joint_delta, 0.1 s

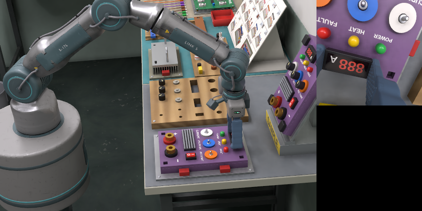R joints 33 46 75 6 60 -19, 594 -339 855, 3 9 -100, 29 95 9, 62. Torso joints 87. Base. Camera 1 -1546 1827, 24 81 -54, 94 -33 -7

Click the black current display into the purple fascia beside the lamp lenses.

R500497497500506501490 B500500500
